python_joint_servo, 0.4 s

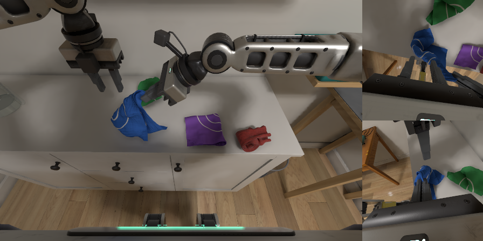R joints 85 29 -94 108 94 -34 -13, 400 93 998, 5 79 -62, 100 -6 0, 2. L joints 97 48 -92 107 95 -92 58, 429 195 1007, 0 0 -100, -2 -100 0, 40. Torso joints 424. Base. Head 0 54. Camera 113 0 1286, 58 0 -81, 0 -100 0
right.servo_j([1.483, 0.507, -1.641, 1.889, 1.633, -0.590, -0.219])
right.gripper.move(0.002)
left.servo_j([1.693, 0.839, -1.599, 1.865, 1.664, -1.608, 1.010])
left.gripper.move(0.040)
torso.move(0.424)
base.move(0.000, 0.000, 0.000)
head.move(0.000, 0.948)

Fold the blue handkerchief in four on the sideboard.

right.servo_j([1.551, 0.505, -1.626, 1.895, 1.673, -0.686, -0.188])
right.gripper.move(0.000)
left.servo_j([1.689, 0.950, -1.571, 1.945, 1.619, -1.568, 0.772])
